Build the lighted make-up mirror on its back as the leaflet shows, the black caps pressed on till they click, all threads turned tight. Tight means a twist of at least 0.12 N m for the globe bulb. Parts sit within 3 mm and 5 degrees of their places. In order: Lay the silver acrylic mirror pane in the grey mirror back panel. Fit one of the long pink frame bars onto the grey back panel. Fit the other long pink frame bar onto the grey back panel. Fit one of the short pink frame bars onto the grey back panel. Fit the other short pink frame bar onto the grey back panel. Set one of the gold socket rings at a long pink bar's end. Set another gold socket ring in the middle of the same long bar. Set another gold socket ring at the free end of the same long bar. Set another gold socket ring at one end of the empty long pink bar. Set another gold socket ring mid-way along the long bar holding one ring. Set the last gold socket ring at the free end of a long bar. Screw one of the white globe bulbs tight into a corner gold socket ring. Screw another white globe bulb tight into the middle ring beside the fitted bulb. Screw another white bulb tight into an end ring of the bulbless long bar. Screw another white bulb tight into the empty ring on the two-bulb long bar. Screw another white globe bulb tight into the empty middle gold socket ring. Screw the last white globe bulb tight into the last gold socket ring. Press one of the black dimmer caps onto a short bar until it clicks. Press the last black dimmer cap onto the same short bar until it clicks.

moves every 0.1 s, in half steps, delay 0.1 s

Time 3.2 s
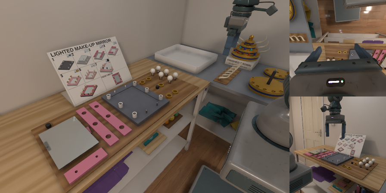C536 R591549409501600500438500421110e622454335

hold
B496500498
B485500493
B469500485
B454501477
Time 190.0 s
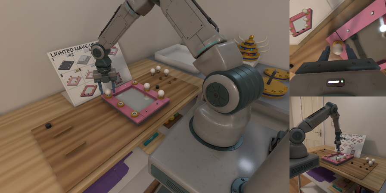C536 R452612422500600500590500544052e517496404

R500500500500472500500
hold
R500500500
hold
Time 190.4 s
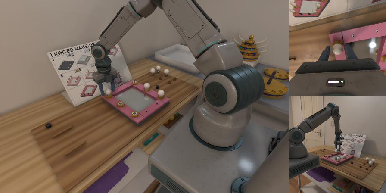C536 R452612422500600500578500562052e518496405

R500500500500502500479
R500500500500506500500
R500500500500532500500
R500500500500572500500
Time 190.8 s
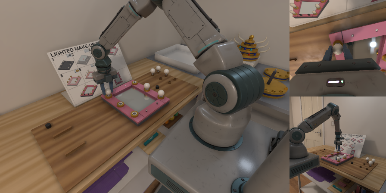C536 R452612422500600500580500560034e518496405

R500500500500602500500
R500500500500614500496
R500500500500616500500
R500500500500616500500
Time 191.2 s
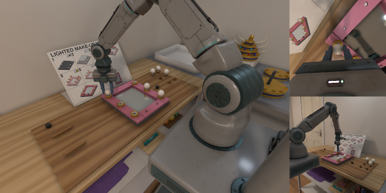C536 R452612422500600500600500494034e514493400

R500500500500616500500
R500500500500618500500
R498500500500616500500
R498500500500616500500
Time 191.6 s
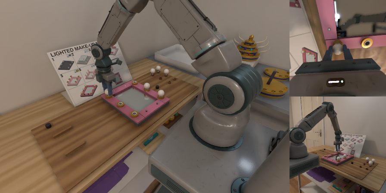C536 R453612422500600500555500417034e507490391

R498500500500616500500
R498500500500616500500
R498500500498616500500
R498500500498616500500
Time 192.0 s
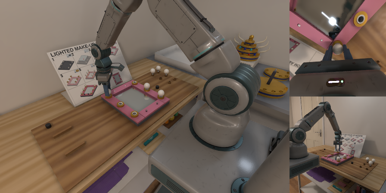C536 R453612422500600500487500401034e503490386

R498500500498616500500
R498500502500616500500
R498500502500616500500e469506462
R498502502500616500500
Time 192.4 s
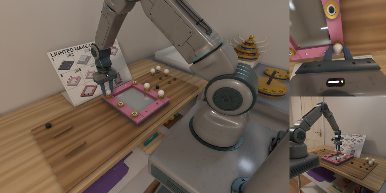C536 R453612421500600500419500441034e497490379

R498502502500616500500
R498502502500616502500
R498502502500616502500
R498502502500616500500
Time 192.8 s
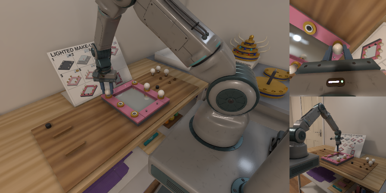C536 R452612421500600500404500528034e490492370

R498502502500616500500
R500502502500616500500
R500502502500616500500
R500502502500616500500
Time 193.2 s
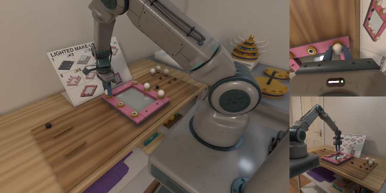C536 R452612421500600500455500589034e485495364

R500502502500616500500
R500502502500616500500
R500502502498616500500
R500502502498616500500
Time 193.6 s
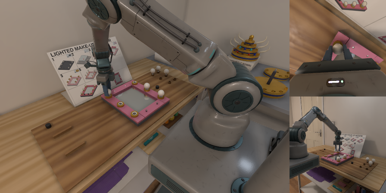C536 R452612422500600500534500594034e480499357

R500502502498616500500e474532467
R500502502500616500500
R500502500500592498500
R500502500500548500500
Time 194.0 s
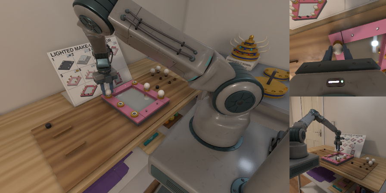C536 R452612422500600500590500544034e476505351

R500502500500514500500
hold
hold
R500502502500496500519
R500502502500486500500
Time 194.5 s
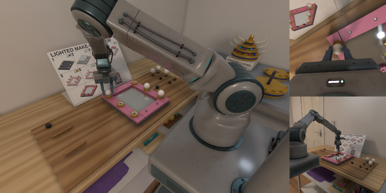C536 R452612422500600500592500539034e475505351

R500502500500448500500
R500500500500410500500
R502500500500388500500
R500498500502384500500
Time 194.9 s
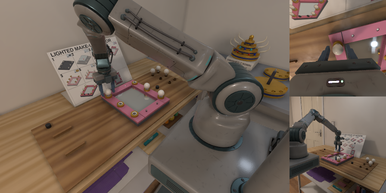C536 R452612422500600500568500574053e478502355

R502500500502384500500
R500498500500384500500
R500500500500384500500
R500500500500384500500
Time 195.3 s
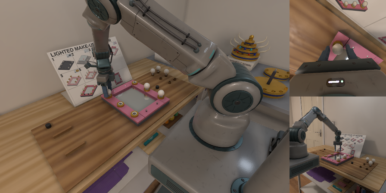C536 R452612422500600500493500600053e483497361

R502500498502384500500
R500498500502384500500
R500498500500384500500
R500500500500384500500
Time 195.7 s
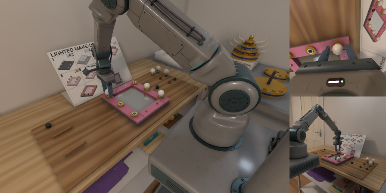C536 R452612422500600501422500563053e488493368

R500500500500384500500
R500500500500384500500
R500500500500384500500
R500500500500384500500
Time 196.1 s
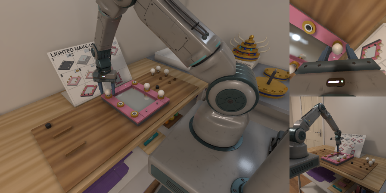C536 R452612422500600500400500497053e492491373

R500498500502384500500
R500498500502384500500
R502500500500384500500
R502500500500384500500
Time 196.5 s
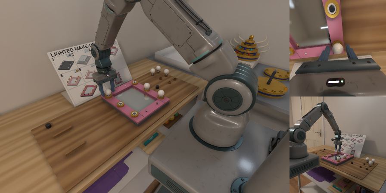C536 R452612422500600500434500425053e498490380

R500500502500386500500
R500500500500386500500e521502528
R500502500500384500500
R500500498502384500500
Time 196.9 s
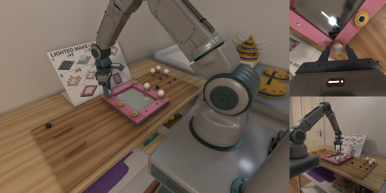C536 R452612422500600500519500402053e504490388

R502500500502384500500
R502500500500384500500
R500500500500384500500
R500500500500384500500
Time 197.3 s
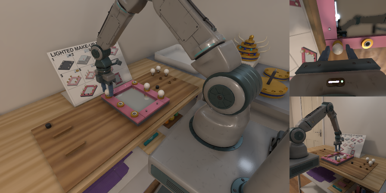C536 R452612422500600500585500447053e510492395

R500500500500384500500
R500500500500384500500
R500500500500384500500
R500500500500392500500
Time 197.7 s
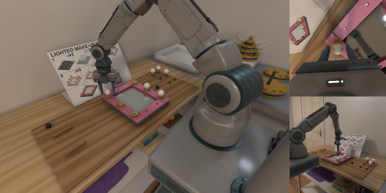C536 R452612422500600500597500525053e515495402

R500500500500430502500
R500500500500472502500
hold
hold
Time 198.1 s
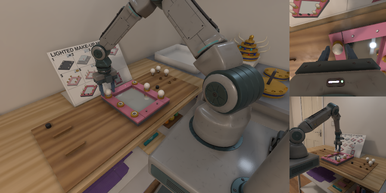C536 R452612422500600500578500562053e517496405

hold
R500500500500504500476
R500500500500514500500
R500500500500550500500
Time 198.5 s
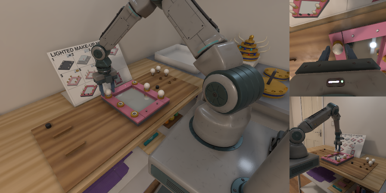C536 R452612422500600500581500559034e517496404

R500500500500586500500
R500500500498606500500
R500500500498612500495
R500500500500612498500
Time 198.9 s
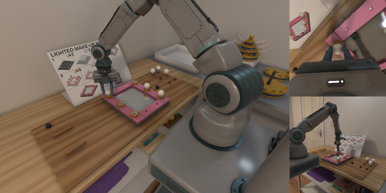C536 R452613422500600500600500496033e513493399

R500500500500612498500
R500500500500612500500
R500500500500612500500
R500498500500610500500
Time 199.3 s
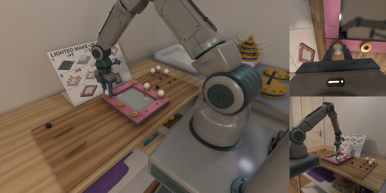C536 R452613422500600500568500427033e507491392

R500498500498610500500
R500498500498612500500
R500498500498612500500
R498498500498612500500
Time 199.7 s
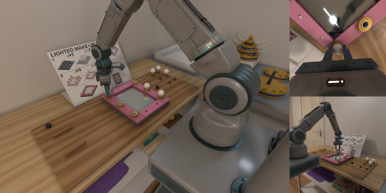C536 R453613422500600500496500400033e502490386

R498498500498610500500
R498498500498610500500
R498498500498612500500
R498498500498612500500
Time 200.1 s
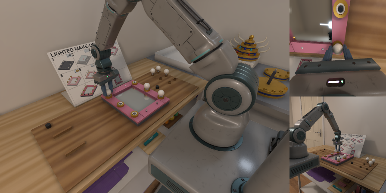C536 R453613422500600501434500425033e498490381

R498498500498612500500
R498498502498612500500
R498498502498612502500
R498498502500610502500
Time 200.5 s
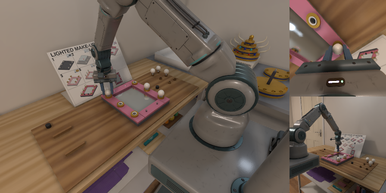C536 R453613421501600500400501493033e493491374

R500498502500610500500
R500498502500612500500
R500498502500612500500
R500498502500612500500e473518461
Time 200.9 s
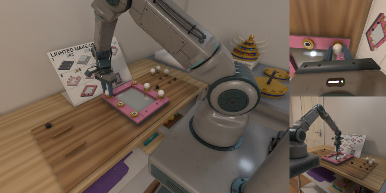C536 R452613421500600500431500573033e487494367

R500498502500612500500
R500498502500612500500
R500498502500610500500
R500498502500610500500
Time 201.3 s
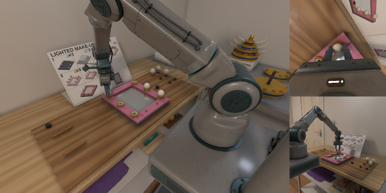C536 R452613421500600500502500600033e482498359

R500498502498612500500
R500498502498614500500
R500498502500610500500
R502500500500590498500
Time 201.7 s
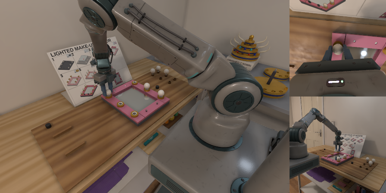C536 R452613422499600500571500571034e477502354

R502500500500566498500
R502500498500546500500
R502500500500532500500
R502502498498518500500
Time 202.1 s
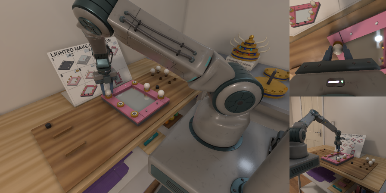C536 R452613422500600500591500542034e476505352

hold
hold
R500502500500502500515
hold
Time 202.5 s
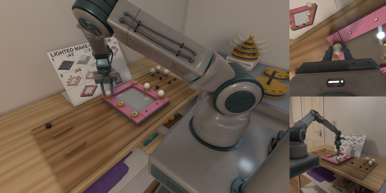C536 R452613422500600500592500539035e476505352

hold
hold
R500496500
R500480500
R500466500
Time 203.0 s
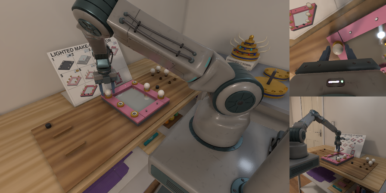C536 R452613422500600500592500539048e476505352

R502460500
R502464500
R500478500
hold
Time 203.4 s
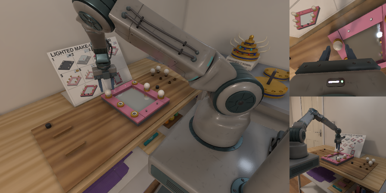C536 R452606422500600500592500539048e478501350

hold
hold
hold
R511482512500470500500e508490506
R522468526500440500500e519474522
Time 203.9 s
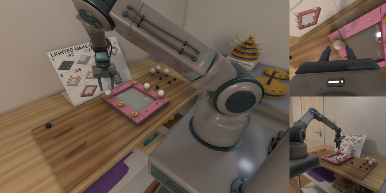C536 R452605422500600500592500540048e478500350

R542472550502412500500
R558488567502398500500
R567500577500390500500
R567498577500390500500
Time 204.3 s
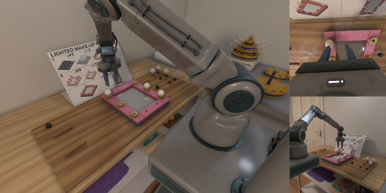C536 R462600432500600500551500586048e485494363

R567500577502388500500
R565498578502388500500
R567500577500388500500
R567500577500390500500
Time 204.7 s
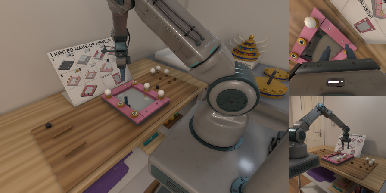C536 R475600448500600500475500597048e496492379

R567498577502388500500
R566498575502388500500
R566500575500388500500
R567500577500390500500
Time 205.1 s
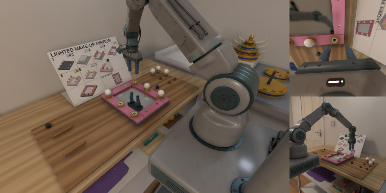C536 R489600463500600500414500551048e508492394

R567500577500390500500
R566498575502388500500
R566500575502388500500e560526556
R564502576502388500500
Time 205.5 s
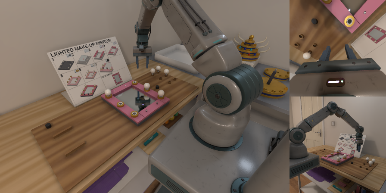C536 R502600479500600500403500476048e521496407

R561506572500390500500
R556512565500392500500
R542530550502408500500
R525544531502428500500
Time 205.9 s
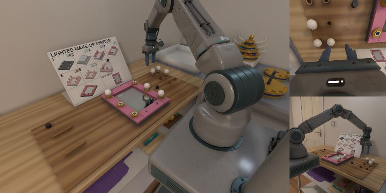C536 R513601491500600499439500421048e531502415

R511540514500456500500
R505524505500478500500
R500510500502492500500
hold
